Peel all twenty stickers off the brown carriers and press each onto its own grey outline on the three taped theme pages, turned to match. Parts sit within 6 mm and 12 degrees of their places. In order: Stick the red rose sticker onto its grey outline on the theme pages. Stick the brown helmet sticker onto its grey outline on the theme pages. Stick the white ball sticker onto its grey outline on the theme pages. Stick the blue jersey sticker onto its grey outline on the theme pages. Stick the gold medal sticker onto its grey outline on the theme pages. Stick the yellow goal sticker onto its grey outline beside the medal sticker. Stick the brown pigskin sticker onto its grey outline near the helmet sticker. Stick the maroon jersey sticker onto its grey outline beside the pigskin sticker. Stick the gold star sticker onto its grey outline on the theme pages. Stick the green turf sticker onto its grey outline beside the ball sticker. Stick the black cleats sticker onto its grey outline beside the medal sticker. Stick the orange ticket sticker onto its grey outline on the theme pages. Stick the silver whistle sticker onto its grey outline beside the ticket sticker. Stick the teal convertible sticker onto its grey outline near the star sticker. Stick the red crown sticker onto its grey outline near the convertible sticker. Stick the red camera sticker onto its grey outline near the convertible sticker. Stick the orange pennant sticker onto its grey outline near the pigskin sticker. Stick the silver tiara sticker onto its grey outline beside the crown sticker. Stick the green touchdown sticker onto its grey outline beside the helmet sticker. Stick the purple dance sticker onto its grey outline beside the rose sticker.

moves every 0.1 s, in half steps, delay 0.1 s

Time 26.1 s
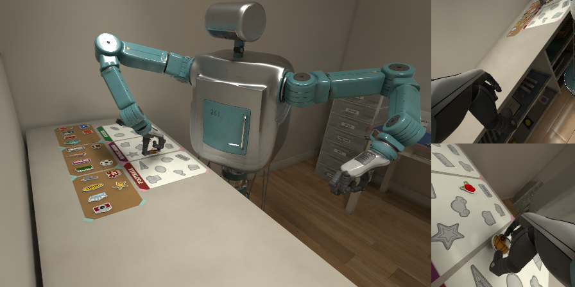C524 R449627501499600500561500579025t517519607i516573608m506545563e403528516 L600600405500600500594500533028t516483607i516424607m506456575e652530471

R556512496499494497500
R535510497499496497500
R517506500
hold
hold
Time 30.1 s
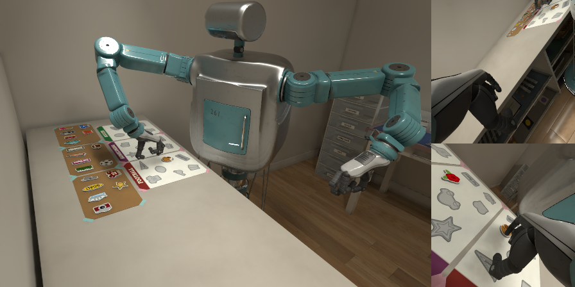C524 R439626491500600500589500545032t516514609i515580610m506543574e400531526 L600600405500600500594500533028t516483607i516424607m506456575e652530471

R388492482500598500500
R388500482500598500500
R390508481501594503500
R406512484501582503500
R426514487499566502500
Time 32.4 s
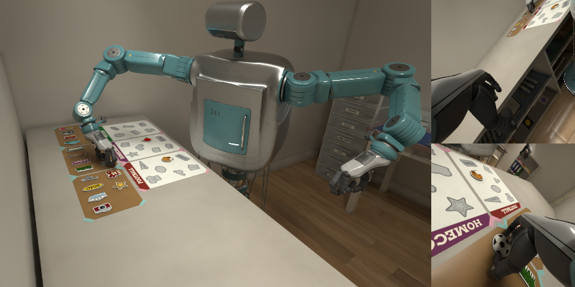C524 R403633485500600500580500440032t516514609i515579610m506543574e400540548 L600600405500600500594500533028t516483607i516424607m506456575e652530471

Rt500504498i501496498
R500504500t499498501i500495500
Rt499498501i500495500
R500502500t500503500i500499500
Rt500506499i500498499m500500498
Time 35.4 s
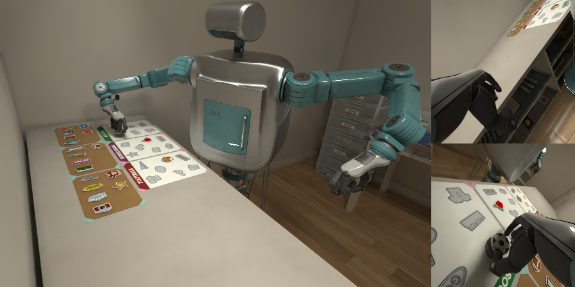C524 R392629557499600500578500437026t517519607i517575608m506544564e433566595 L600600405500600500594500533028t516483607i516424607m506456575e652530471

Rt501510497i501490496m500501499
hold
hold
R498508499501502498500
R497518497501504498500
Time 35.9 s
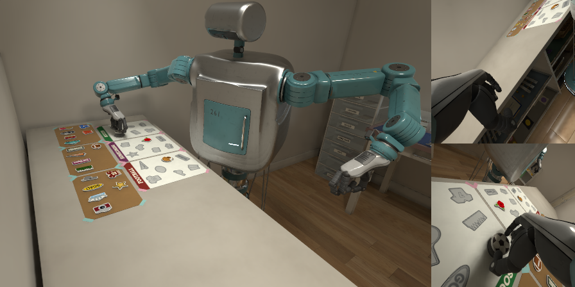C524 R392629557499600500578501437026t517519607i516575608m506545563e433566595 L600600405500600500594500533028t516483607i516424607m506456575e652530471

R495520496500504500500
R496518499
R498516499
R500512500
R500508500
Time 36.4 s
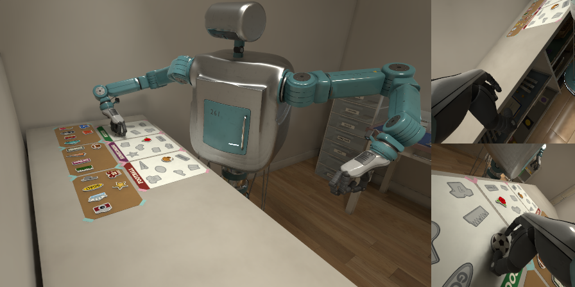C524 R391633557500600500576500436026t517519607i516575607m506545563e432567594 L600600405500600500595500533028t516483607i516424607m506456575e652530471

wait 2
R500504500t500505499i501495499
R500502500t499500500i500499500
R500500500t499499500i500501500
R500496500t500498500i500502500
R500492500t500497501i500503501
R502490501t499496502i499504502m500499504
R505488498m500498507
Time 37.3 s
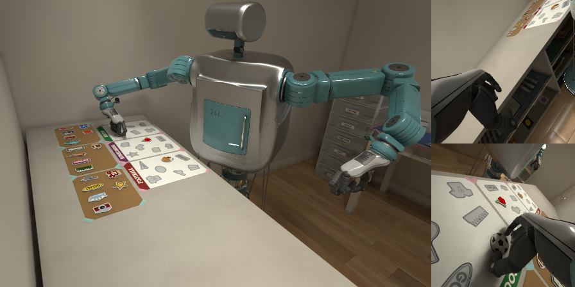C524 R391632557500600500576500436030t517516607i516578608m506545563e432567594 L600600405500600500594500533028t516483607i516424607m506456575e652530471

R512488491m500498507e504494506
R528496480m500500506e515496512
R542506470m500500505e526514511
R531512479e522526503
R512514491e511522498
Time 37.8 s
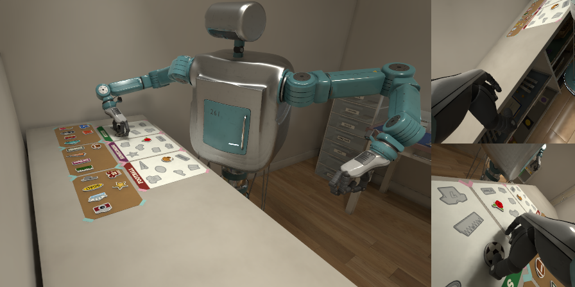C524 R396631553500600501576500436032t516514609i516580609m506544572e436568596 L600600405500600500595500533028t516483607i516424607m506456575e652530471

Re503512497
hold
Rt499500501
hold
hold
R500492500
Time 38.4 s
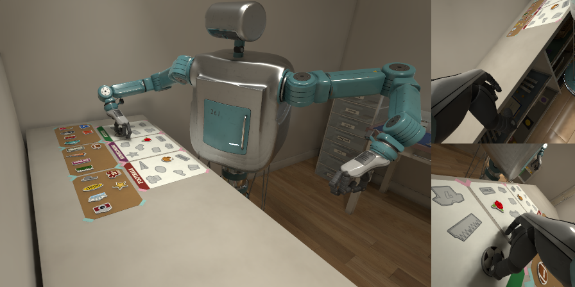C524 R398632552499600501576501435032t516514608i516580609m506543574e437571596 L600600405500600500595500533028t516483607i516424607m506456575e652530471

R495480502499504497500
R475476510498520499500
R453478520500542500500
R428480530500564500500
R408482538500578500500
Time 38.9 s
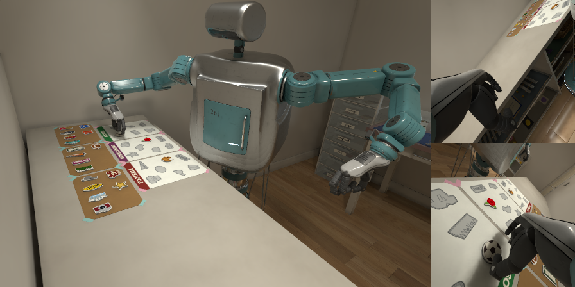C524 R391627555500600500561500420033t515514609i516580609m506543574e437571596 L600600405500600500594500533028t516483607i516424607m506456575e652530471

R401486542500586500500e491498495
R399488541500588500500e485492495
R399494541502588501500
R399498541501588503500
R396504542501588503500
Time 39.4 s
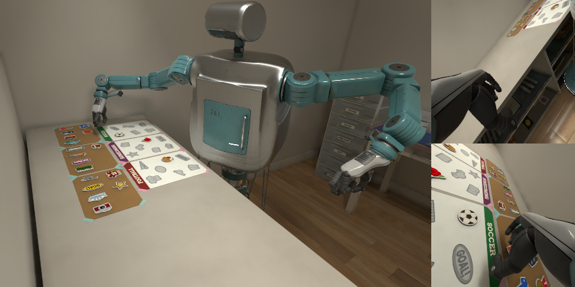C524 R364625565501600500485500401033t515514609i515580609m506543574e434570594 L600600405500600500594500533028t516483607i516424607m506456575e652530471

R401508542501584503500
R413512536501574503500
R431512527501560503500
R451510519501540503500e482490490
R470510513502524501500
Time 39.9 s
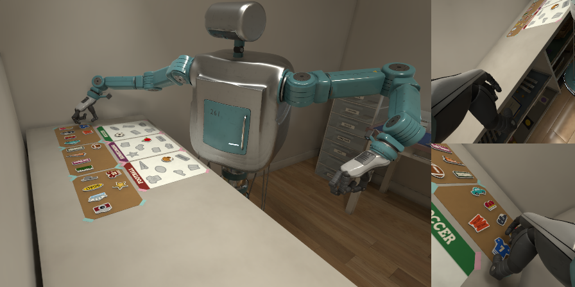C524 R342627575501600499427500431033t515514609i515580609m506543574e428570590 L600600405500600500594500533028t516483607i516424607m506456575e652530471

R485506505502512501500
hold
hold
hold
hold
R500512500
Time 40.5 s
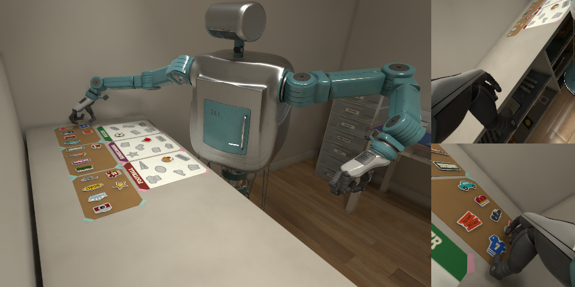C524 R339628576500600500422500437033t515514609i515580609m506543574e426569589 L600600405500600500594500533028t516483607i516424607m506456575e652530471

R500520500
R500522500
R500520500
R500516500
R500512500
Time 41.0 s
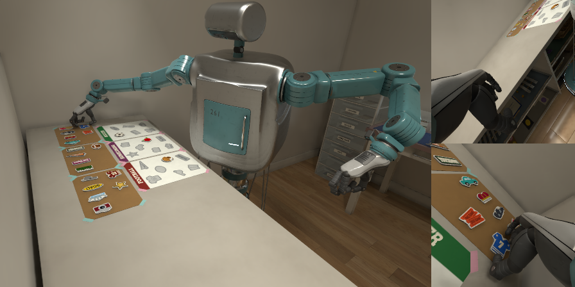C524 R339633576500600500422500437033t515514609i515580609m506543574e425571587 L600600405500600500594500533028t516483607i516424607m506456575e652530471

hold
Rt501500500
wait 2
R500504500t501505498i501495499
R500506500
hold
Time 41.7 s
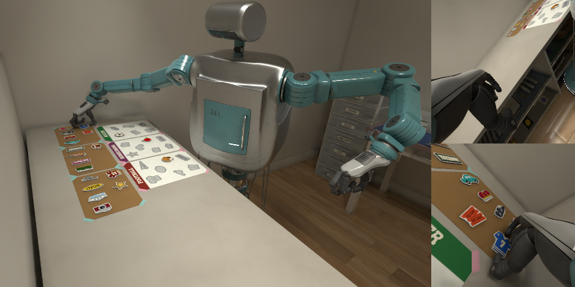C524 R339633576500600500422500437031t515515608i516579609m506543574e425571587 L600600405500600500594500533028t516483607i516424607m506456575e652530471

Rt500498500i501495499
R500504500t500502499i500498499
Rt500505499i500496499m500500499
Rm500500497
hold
R500500500m500500497
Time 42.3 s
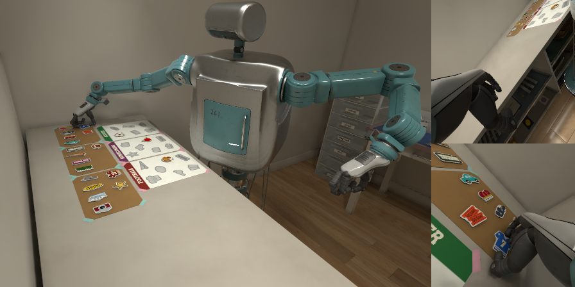C524 R339634576500600500422500437026t516518607i516575607m506543572e425571586 L600600405500600500595500533028t516483607i516424607m506456575e652530471

R500498500m500500498
R500496500
R500492500
R500486500
R504482499t501505499i501495499m500500498
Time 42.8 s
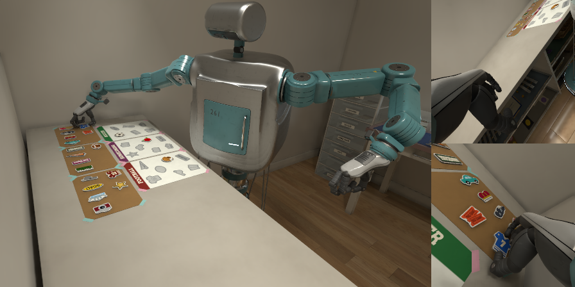C524 R339633576500600500422500437026t516518607i516575608m506543570e425571587 L600600405500600500594500533028t516483607i516424607m506456575e652530471

R527482501
R558484503t501506499i501493498m500500498
R591484506t500507499m500501498
R613482505500498500500e616516557
R621484506t500508498i501492497m500501498e621510548
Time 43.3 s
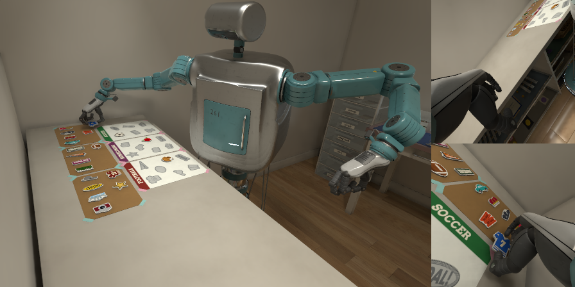C524 R354628577500600500422500437026t516518607i516575608m506544567e438571597 L600600405500600500594500533028t516483607i516424607m506456575e652530471

R623488505e620498540
R623492505498498499500t500510498i501490497m500500498e618490531
R623498505
R623502505
R623504505499498497500m500500498
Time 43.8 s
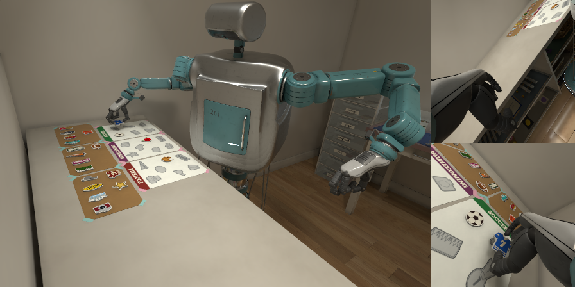C524 R387625578499600501423500436026t516518607i516575608m506545564e471571606 L600600405500600500594500533028t516483607i516424607m506456575e652530471

R625508506
R621512506
R604514505498498499500
R582514501e574482475
R557514501499498497500e545476486
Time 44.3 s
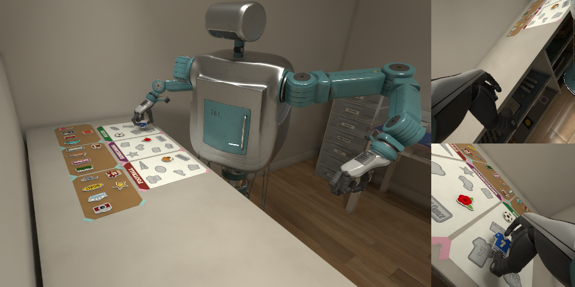C524 R418627580499600500424499436026t516518607i516575608m506545563e503568601 L600600405500600500594500533028t516483607i516424607m506456575e652530471

R535512502e523482493
R515506499
R504502499
hold
hold
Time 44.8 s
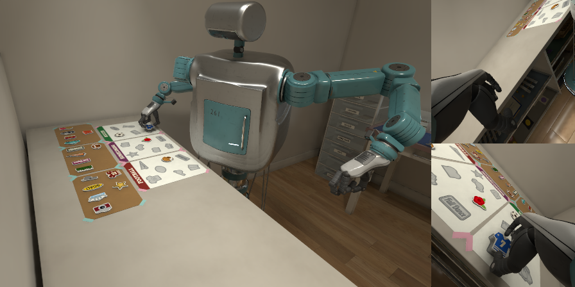C524 R424629580500600500424500435026t516518607i516575608m506545563e510565599 L600600405500600500594500533028t516483607i516424607m506456575e652530471

hold
R500508500
R500516500e495500502
R500518500500498500500e492500504
R499518502e494498504
R500516500e497498503
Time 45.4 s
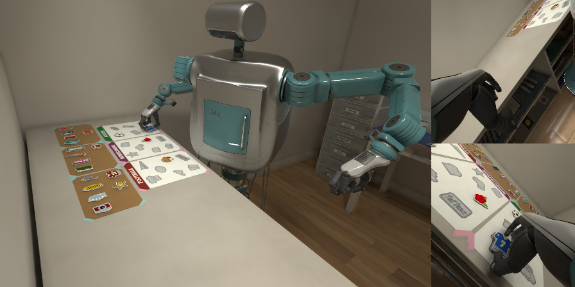C524 R424632580500600500424500435026t516518607i516575608m506545563e509565600 L600600405500600500595500533028t516483607i516424607m506456575e652530471

R500512500
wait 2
R502506501t500505499i501495499
R502502501t500501500i500499500
Rt500499500i500501500
R502498501t499498500i500502500
R500492500t499497501i499503500e505502498
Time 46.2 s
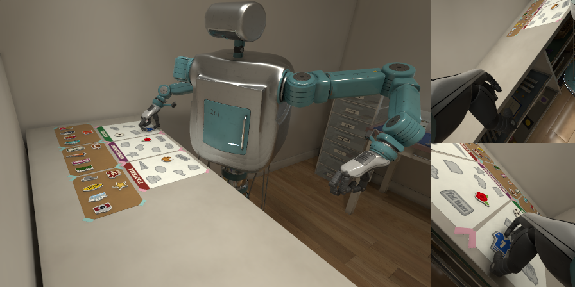C524 R424633580500600500425500434027t516517607i516575607m506545563e509564600 L600600405500600500595500533028t516483607i516424607m506456575e652530471

R499488497t499496502i499503502m500500501e505502498
R496486494i499503503m500499505e503502499
R490486492t500499501m500499506e497504501
R473496476m500500506e481530500 Le501500498
R459506465m500500506e468558493
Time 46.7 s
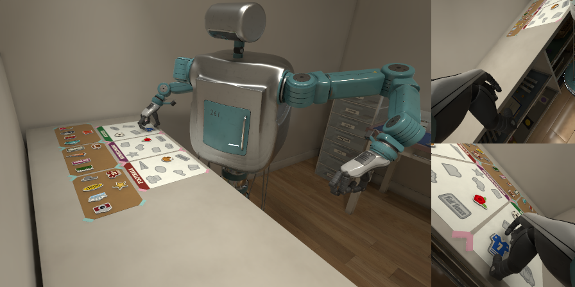C524 R423630579500600500425500434033t515513609i515579610m506544567e508565600 L600600405500600500594500533028t516483607i516424607m506456575e652530471

R469512474m500500505e477556488
R489514490m500500504e493532489
Re501516492
hold
R500506500
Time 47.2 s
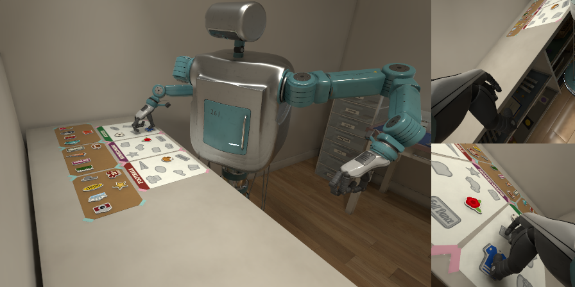C524 R418632574500600500425500434032t514514608i515580610m506544574e504576598 L600600405500600500595500533028t516483607i516424607m506456575e652530471

Rt501499501
R500504500t502503498i501498497
R500494500t502505498i501496498e506508494
R496482501499502502500i501496498e503514491
R475476500499514502500t500503499e487518495
R446480496500530500500t500505499i501494498m500500497e463522504
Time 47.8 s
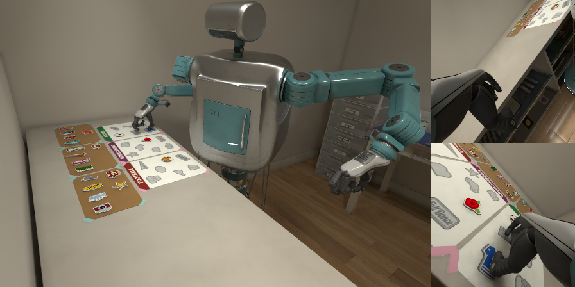C524 R417630574500600500424500435027t516518607i516576608m506544574e504577597 L600600405500600500594500533028t516483607i516424607m506456575e652530471

R415484494500546500500t500501500i500499500m500499500e440528509
R394484493500556500500t500499500m500500501e416540505
R384486491500560500500e398550494
R382488493500562500500
R382490493502564501500
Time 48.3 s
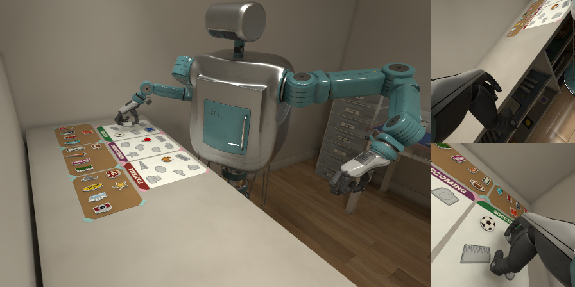C524 R394626573501600500404500471024t516520606i516574607m506544574e486586597 L600600405500600500595500533028t516483607i516424607m506456575e652530471

R382494493501564503500
R382498493501562503500
R384500493502562501500
R384502491502562501500
R382506491502562501500
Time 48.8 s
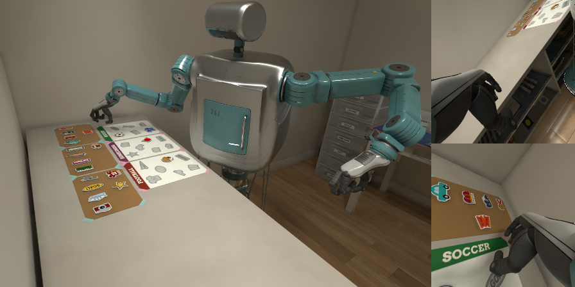C524 R363624571500600499404500529025t516519606i516574607m506544574e453595588 L600600405500600500595500533028t516483607i516424607m506456575e652530471

R382510491502562501500
R386510492502562501500
R403510494502554501500
R423510496502542501500
R448510499502528501500
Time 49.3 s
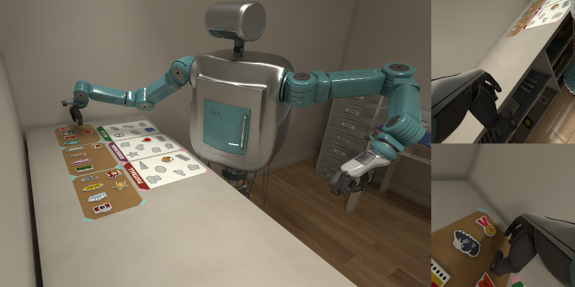C524 R333626568500600500434500576025t516519606i516574607m506544574e420587567 L600600405500600500594500533028t516483607i516424607m506456575e652530471

R466508499500516500500
R485506499500508500500
hold
R500502500
hold
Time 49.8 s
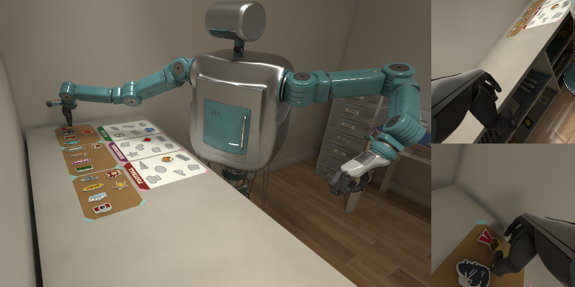C524 R325628568500600500447500585025t516519606i516574607m506544574e411579557 L600600405500600500595500533028t516483607i516424607m506456575e652530471

hold
hold
R501512498
R499524497499500502500
R498526499
R500522500
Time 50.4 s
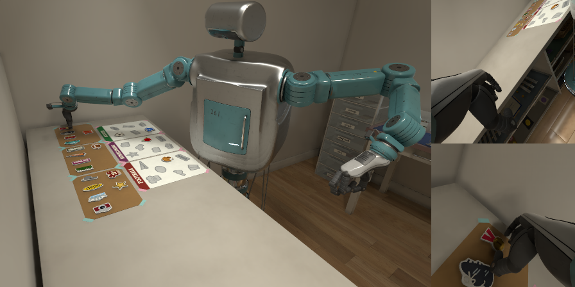C524 R324631568500600500447500585025t516519606i516574607m506544574e411580556 L600600405500600500594500533028t516483607i516424607m506456575e652530471

R500516500
R500512500
hold
R500506500
hold
hold
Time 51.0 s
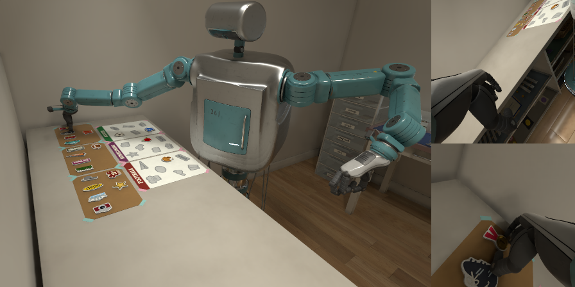C524 R324634568499600500447500585025t516519606i516574607m506544574e411581555 L600600405500600500594500533028t516483607i516424607m506456575e652530471

R501504498
R501502498t501501500
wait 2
Rt501505500i500495500
Rt502510500i501490500
Rt500502500i500498500m500500499
Rt500501500i500499499m500500497
Rt500499499
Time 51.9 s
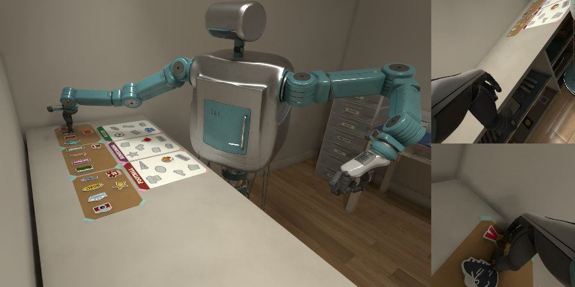C524 R324634568499600500447500585017t517524606i517570608m506544574e411581555 L600600405500600500595500533028t516483607i516424607m506456575e652530471

Rt500502499i500496499m500500497
hold
R500500500t500503500
R500498500
R500496500i501496499
R502496501
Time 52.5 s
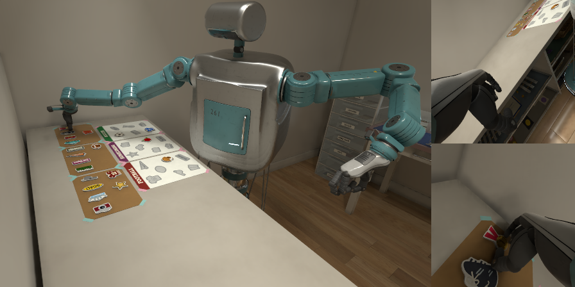C524 R324633568500600500447500585017t517525606i517570607m506544570e411581555 L600600405500600500594500533028t516483607i516424607m506456575e652530471

R502494501t501503499m500500499
R502496501t501504499i501496499
R501496503t501505498i501495498m500500499
R503496503t500506498m500500499
Rt500507498i500494498m500500498
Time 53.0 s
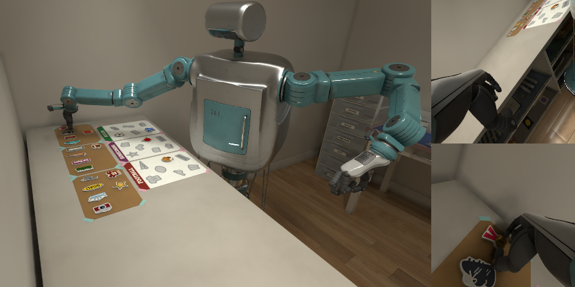C524 R325632568499600500447500585017t517525606i518569607m506544569e412581556 L600600405500600500594500533028t516483607i516424607m506456575e652530471

R502496501
R502496501t501508497i501492497m500500498
R500494500
R500490500
R500484500t501510497i502491497m500500499
